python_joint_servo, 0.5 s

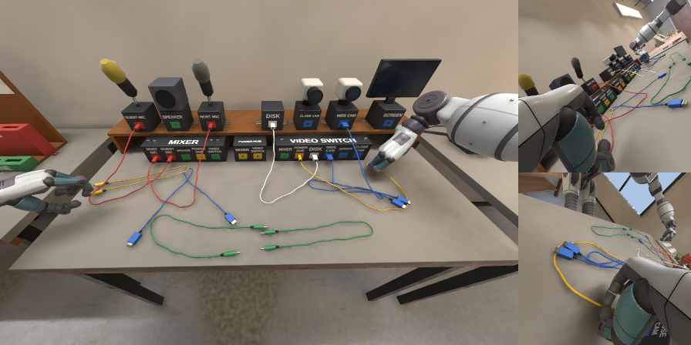R joints 119 61 -95 73 128 -89 -118, 729 -453 12, 12 8 -99, -55 83 1, 0, tips 24 46 133, 28 66 135, 9 54 84. L joints 125 104 -107 107 158 -45 -90, 551 510 68, 32 -39 -86, -54 68 -50, 9, tips 24 -37 133, 26 -79 136, 8 -54 93. Torso joints 329. Base. Head 0 45. Camera 247 0 481, 71 0 -71, 0 -100 0
right.servo_j([2.081, 1.068, -1.665, 1.281, 2.232, -1.549, -2.052])
right.gripper.move(0.000)
right.move_thumb(0.024, 0.046, 0.133)
right.move_index(0.028, 0.066, 0.135)
right.move_middle(0.009, 0.054, 0.084)
left.servo_j([2.175, 1.814, -1.867, 1.875, 2.754, -0.785, -1.562])
left.gripper.move(0.009)
left.move_thumb(0.024, -0.037, 0.133)
left.move_index(0.026, -0.079, 0.136)
left.move_middle(0.008, -0.054, 0.093)
torso.move(0.329)
base.move(0.000, 0.000, 0.000)
head.move(0.000, 0.785)

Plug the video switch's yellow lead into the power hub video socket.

right.servo_j([2.152, 1.246, -1.653, 1.444, 2.226, -1.583, -1.958])
right.move_thumb(0.024, 0.050, 0.131)
right.move_index(0.029, 0.064, 0.134)
right.move_middle(0.009, 0.055, 0.082)
left.servo_j([2.176, 1.817, -1.859, 1.877, 2.750, -0.788, -1.555])
left.move_thumb(0.024, -0.037, 0.134)
left.move_middle(0.008, -0.054, 0.092)
torso.move(0.325)
